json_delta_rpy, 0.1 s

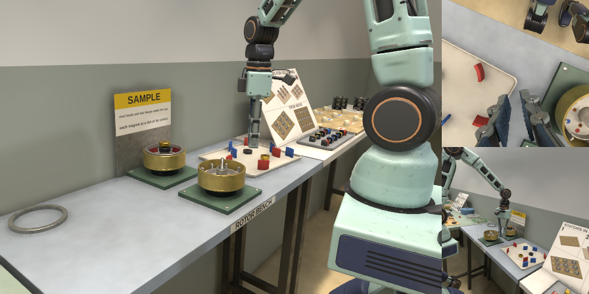R 366 -191 115, 0 1 -100, -46 89 1, 17. Base. Camera 61 640 358, 42 -86 -29, -89 -45 4

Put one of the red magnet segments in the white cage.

{"arm": {"position": {"x": -4.0, "y": -18.7, "z": -10.0}, "rotation": {"roll": 0.0, "pitch": 0.2, "yaw": -0.8}}}
